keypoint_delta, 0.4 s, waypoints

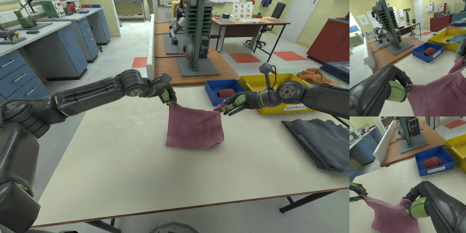R 200 370 428, -79 61 -6, 17 31 94, 0, tips 16 45 122, 21 59 125, 4 57 124, -12 53 122, -28 56 109. L -9 372 466, 42 91 2, -22 12 -97, 0, tips 16 -44 123, 22 -58 126, 4 -56 125, -12 -52 122, -28 -54 109. Base. Head 10 44. Camera 528, 0 70 72, 100 0 0

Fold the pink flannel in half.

R505527527499500502499500502t501510495i500490496m500499500l500501500 L505527527t501488494i499511496m500502499r500500500 B500500500 E505501
